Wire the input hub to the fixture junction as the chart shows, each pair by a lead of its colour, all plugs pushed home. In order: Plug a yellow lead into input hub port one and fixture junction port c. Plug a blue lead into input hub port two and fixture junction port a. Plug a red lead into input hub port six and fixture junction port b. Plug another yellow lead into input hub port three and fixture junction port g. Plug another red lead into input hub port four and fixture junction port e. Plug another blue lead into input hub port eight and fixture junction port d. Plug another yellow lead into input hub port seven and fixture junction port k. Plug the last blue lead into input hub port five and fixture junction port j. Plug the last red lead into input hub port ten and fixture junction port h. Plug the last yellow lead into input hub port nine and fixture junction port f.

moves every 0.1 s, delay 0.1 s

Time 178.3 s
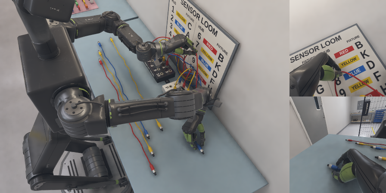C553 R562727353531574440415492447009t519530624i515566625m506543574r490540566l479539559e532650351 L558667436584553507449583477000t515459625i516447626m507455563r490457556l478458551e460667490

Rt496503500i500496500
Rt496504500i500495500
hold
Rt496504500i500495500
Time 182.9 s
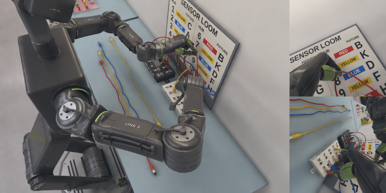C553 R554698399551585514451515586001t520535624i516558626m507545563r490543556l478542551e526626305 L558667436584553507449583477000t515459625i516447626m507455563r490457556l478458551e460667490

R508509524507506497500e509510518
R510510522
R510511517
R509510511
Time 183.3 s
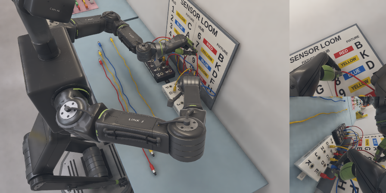C553 R558703409554583516456511589001t520535624i516558626m507545563r490543556l478542551e529629313 L559667436584553507449583477000t515459625i516447626m507455563r490457556l478458551e460667490

R507509506t499511496i502487495
R504507503t498507498i501491497m500500499
R501504501t498505499i501493498m500499500l500499501
Ri501494498m500499501r500499501
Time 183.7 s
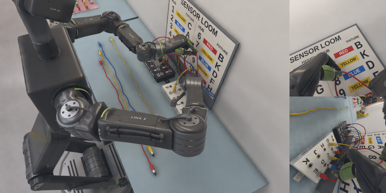C553 R561707410554583516456511589002t519534624i516558625m507545563r490543556l478542551e530632315 L558667436584553507449583477000t515459625i516447626m507455563r490457556l478458551e460667490

Rt500506498m500499502
Rt497507498i501494498r500499501l501500501
hold
hold
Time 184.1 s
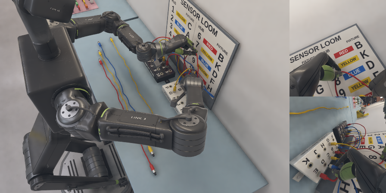C553 R561707411554583517456511589000t517535624i516557625m507544564r490542557l478541552e530632315 L558667436584553507449583477000t515459625i516447626m507455563r490457556l478458551e460667490

hold
hold
hold
R499504499506500502500
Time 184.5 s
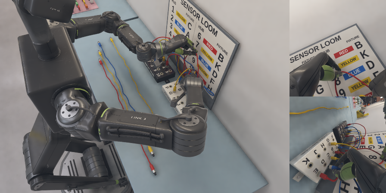C553 R561707411554583517456511589001t516535624i516558625m507544565r490542557l478541552e530632315 L558667436584553507449583477000t515459625i516447626m507455563r490457556l478458551e460667490

R499509498511501504500
R500509497508501503500i501492498
R499504499i501493498
R498503500
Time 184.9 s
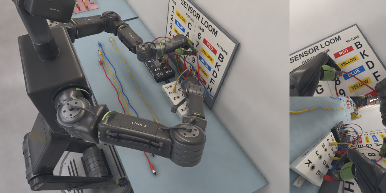C553 R561710410551582525456500590002t515534624i516559626m507544565r490542557l478541552e530638311 L558667436584553507449583477000t515459625i516447626m507455563r490457556l478458551e460667490

R498503501
R500502501
R502502501t501509497i502491497
R502502501t501510497i502489497m500500499
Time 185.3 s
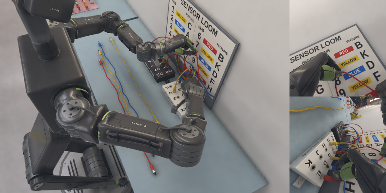C553 R562711410551582525456500590002t515534624i516559626m507544565r490542557l478541552e530639311 L558667436584553507449583477000t515459625i516447626m507455563r490457556l478458551e460667490

R502502501t501511496i502488496r500501499l500500499
R498503499501501496500t502513496i502486495m500501499e500500500
R494504497503500492500t502514496i502485495m500501499
R490505496504499490500t502515495r500500499e496518486 Le500500500
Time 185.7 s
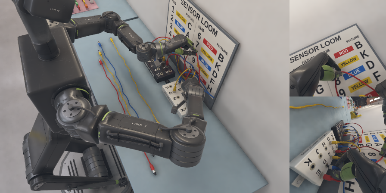C553 R562711410556578527456500590002t514535624i516558626m507545563r490543557l478541551e530639310 L558667436584553507449583477000t515459625i516447626m507455563r490457556l478458551e460667490

R489506496505500489500e492537479 Le500500500
R493505495504501492500e492534483
Ri503484494
R500503499500500499500
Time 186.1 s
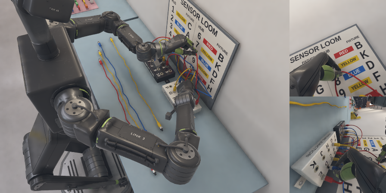C553 R559711409564570532456499590001t514535624i516559626m507545563r490543556l478541551e527650303 L558666436584553507449583477000t515459625i516447626m507455563r490457556l478458551e460667490

hold
hold
hold
R499499499
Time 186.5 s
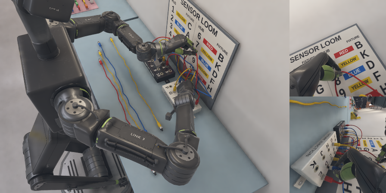C553 R559711409564569532456499590001t514535624i516558626m507545563r490543556l478541551e527650303 L558667436584553507449583477000t515459625i516447626m507455563r490457556l478458551e460667490

R499496500500500501500e500500500
R501494502498500505500e503491505
R502492503496500509500t501510497i501489496e507476513
R503492503494500511500t501509498i501490497
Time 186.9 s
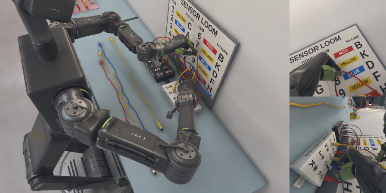C553 R560710410559575530456498590002t514535624i516558626m507545563r490543556l478541551e528645305 L559667436584553507449583477000t515459625i516447626m507455563r490457556l478458551e460667490

R504494503494500511500t501507498i501492497
R501496502497500507500m500500501
Rm500499501r500500501l501500501
Ri501492498m500499502
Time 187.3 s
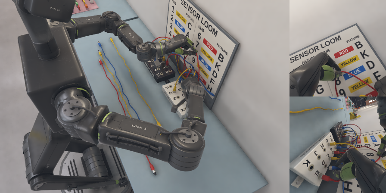C553 R561709410551582526456499590002t514534624i516558625m507545564r490543556l478541551e529640309 L558667436584553507449583477000t515459625i516447626m507455563r490457556l478458551e460667490

hold
hold
R499500500503501502500
R499501499507501505500
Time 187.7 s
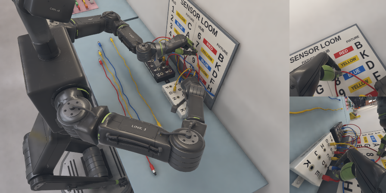C553 R561709410550582527457496590002t514534624i516558626m507544565r490543557l479541552e529641308 L558667436584553507449583477000t515459625i516447626m507455563r490457556l478458551e460667490

R499502498509501506500
R499502498508501505500
R499501499505501502500
hold
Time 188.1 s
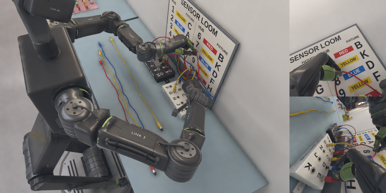C553 R561710410545582536459484590002t514534624i516558626m507544565r490543557l479541552e527649304 L558667436584553507449583477000t515459625i516447626m507455563r490457556l478458551e460667490

hold
hold
hold
R498500501499500500500
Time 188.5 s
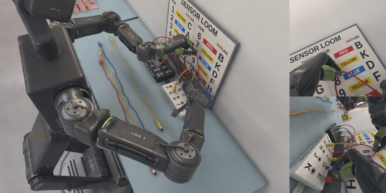C553 R561710410545582536459483590002t514534624i516558626m507544565r490543557l479541552e527649304 L558667436584553507449583477000t515459625i516447626m507455563r490457556l478458551e460667490

R498501501
R498501501499500499500
R499502501
R501502502i501491497r500500501
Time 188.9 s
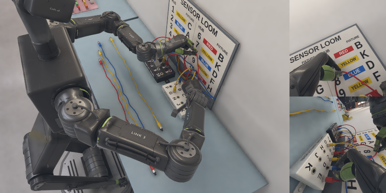C553 R561711410545582535459485590002t514534624i516558626m507544565r490543557l479541552e528648305 L558667436584553507449583477000t515459625i516447626m507455563r490457556l478458551e460667490

R502502502t502510498i502490497m500500499r499500500
R502502502t502511497i502488496r500500499
R501502501t502513496i502487495m500501498l500500499
R497503499501500495500t502514496i502485495
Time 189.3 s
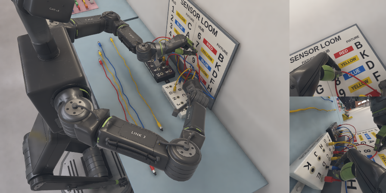C553 R562711411545582535459485590002t514535624i516558626m507545564r490543557l479541552e528649306 L558667436584553507449583477000t515459625i516447626m507455563r490457556l478458551e460667490

R493504496504500491500t503516495i503484494
R492504496504500490500
R491505498504499492500e498501495 Le500500500
R491505498503499493500e493524488
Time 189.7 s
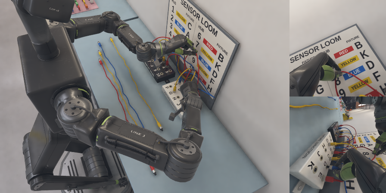C553 R560711410556573540456485588001t513535624i516558626m507545563r490543556l478541551e527647303 L558667436584553507449583477000t515459625i516447626m507455563r490457556l478458551e460667490

R495505497e493524489
R498504498500501499500e498509498
R499503499e500500500
Re500501500
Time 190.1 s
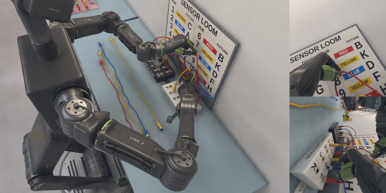C553 R559711409559570541456485588001t513535624i516558626m507545563r490543556l478541551e525652300 L558666436584553507449583477000t515459625i516447626m507455563r490457556l478458551e460667490

hold
hold
R498499500
R498496501499500501500
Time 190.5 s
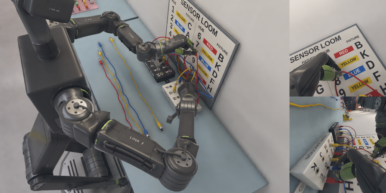C553 R559711409559570541456485588001t513535624i516558626m507545563r490543556l478541551e525653300 L558667436584553507449583477000t515459625i516447626m507455563r490457556l478458551e460668490

R500494502498500504500e506482509
R502494502496500508500t502510497i501489497r500501499e507478511
R503495502495500510500t501507498i500492498
R501496503495500511500m500499501r500500501l500500501
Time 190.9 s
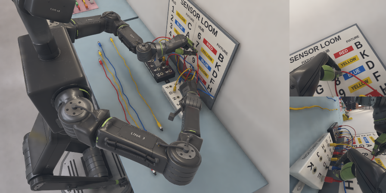C553 R560710410551577537457485589002t514535624i516559626m507545563r490543556l478541551e527647303 L558667436584553507449583477000t515459625i516447626m507455563r490457556l478458551e460668490

R500497502496500509500t501508498i501491497
Rm500499502
R498499500
hold
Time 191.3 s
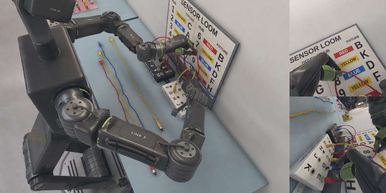C553 R560710410544583535458485590002t514534625i516558626m507544565r490543557l478541552e528648305 L558667436584553507449583477000t515459625i516447626m507455563r490457556l478458551e460668490

hold
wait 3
R499499500500500499500
R499500499
R498501499500500499500
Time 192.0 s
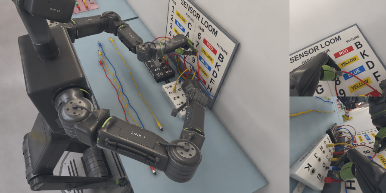C553 R560710410545582535458485590002t514534625i516558626m507544565r490543557l478541552e528648304 L558667436584553507449583477000t515459625i516447626m507455563r490457556l478458551e460668490

R498502500
R499502501
R499502501
R500502501
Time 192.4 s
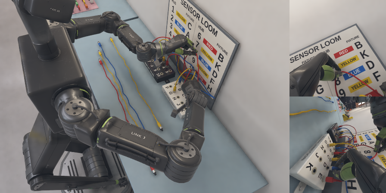C553 R560711410546582535458485590002t513534625i516558626m507544565r490543557l478541552e528648305 L558667436584553507449583477000t515459625i516447626m507455563r490457556l478458551e460668490

R502502501t503511497i502490497
Rt503512496i502488496m500501499
R499501501t503513496i502487496r500500499l500500499
Rt503515496i502486495m500501498
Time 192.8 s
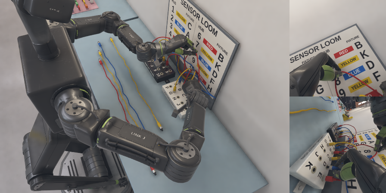C553 R561711410546582535458485590002t513534624i516558626m507545564r490543557l478541552e528649305 L558667436584553507449583477000t515459625i516447626m507455563r490457556l478458551e460668490

Rt503516495i503484494
Rt503517495
hold
R499501501
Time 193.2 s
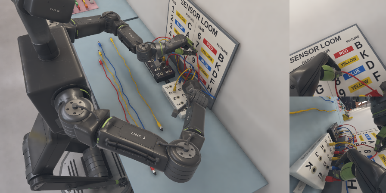C553 R561711410546582535458485590002t514535625i517557626m507545563r490543556l478541551e528649305 L558667436584553507449583477000t515459625i516447626m507455563r490457556l478458551e460668490

hold
R499500501
R499500501500500499500
R496501500502500495500
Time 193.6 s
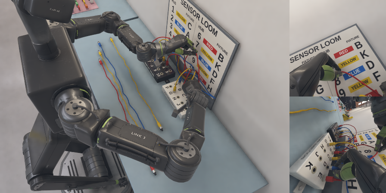C553 R561711410546582535458485590001t514535625i517557626m507545563r490543556l478541551e528649305 L558667436584553507449583477000t515459625i517447626m507455563r490457556l478458551e460668490

R493502498504500491500
R492502497504500490500e498495495
R491503498504499491500e494513489
R493503498503500493500
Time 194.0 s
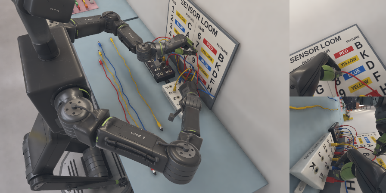C553 R559711409556572540456486588001t513535625i517557626m507545563r490543556l478541551e526650302 L558667436584553507449583477000t515459625i516447626m507455563r490457556l478458551e460667490

R495502498502500496500
R497502498501500498500t506516494r499501499
hold
hold
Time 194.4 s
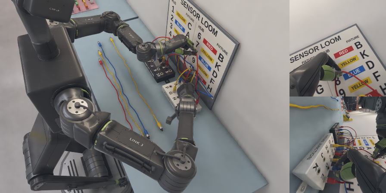C553 R558712409559569542455485588000t513536624i517557626m507545563r490543556l478541551e524655299 L558667436584553507449583477000t515459625i516447626m507455563r490457556l478458551e460667490

hold
Rt504513496i502487495
Rt501505499i500494499
Rt500499500i500501500
Rt500497500i500503500
Rt500496500i500504500
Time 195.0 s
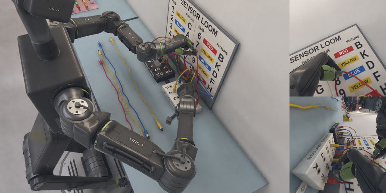C553 R558712409559569542455485588002t513535624i516559626m507545563r489543556l478541551e524655299 L558667436584553507449583477000t515459625i516447626m507455563r490457556l478458551e460667490

hold
R498498501
hold
hold
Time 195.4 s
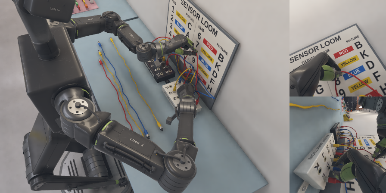C553 R558712409559569541455486588007t513531624i516562626m507545563r489543556l478541551e524655299 L558667436584553507449583477000t515459625i516447626m507455563r490457556l478458551e460667490

hold
hold
R499499501
R500499502
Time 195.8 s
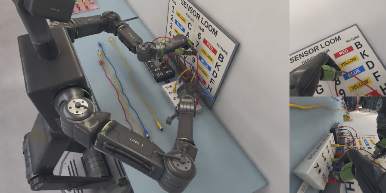C553 R559712409559569541455486588007t513531624i516562626m507545563r489543556l478541551e524655299 L558667436584553507449583477000t515459625i516447626m507455563r490457556l478458551e460667490

R501499502
R501499502
R500498501500500499500
hold
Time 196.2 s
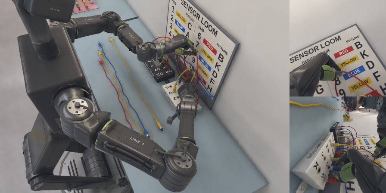C553 R560712409559569541455486588007t513531624i516562626m507545563r489543556l478541551e525654300 L558667436584553507449583477000t515459625i516447626m507455563r490457556l478458551e460667490

hold
R498499501t502504500i500494499m499498509r501497508l501498506
Rt502506500i500492499m499498511r501497510l501498509
Ri500492499
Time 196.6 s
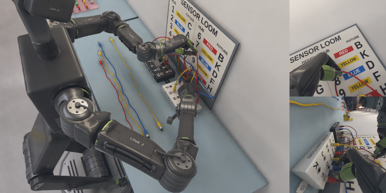C553 R560712409559569541455486588003t514533625i516559626m506543570r490541562l479539556e525654300 L558667436584553507449583477000t515459625i516447626m507455563r490457556l478458551e460667490

Rt501503499i500495499
Rt502510497i502489496m500501500r499500500l500500499
Rt502516495i503483494m500500497r500500497l500500497
Rt502518495i503482494l501500497
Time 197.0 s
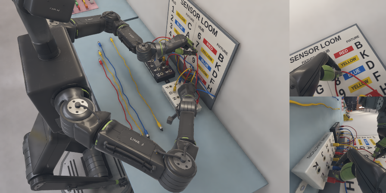C553 R560712409559569541455486588002t514533624i516557626m506544573r490540564l478539558e525654300 L558667436584553507449583477000t515459625i516447626m507455563r490457556l478458551e460667490

Rm500500497r500500497l501501497
Rm500500497r500500497
Rm500500497l500500498
Rm500500497r500500497l500500498
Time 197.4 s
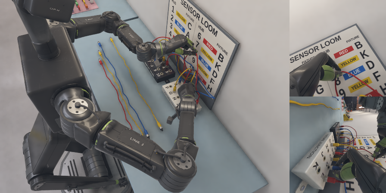C553 R559712409559569541455486588001t514534625i516556626m506543569r490540561l479540555e525654300 L558667436584553507449583477000t515459625i516447626m507455563r490457556l478458551e460667490

hold
Rt503518494i503483493m500500497r500501497l500501498
hold
Rm500500497l500501498
Rm500501498r499501499l500501498
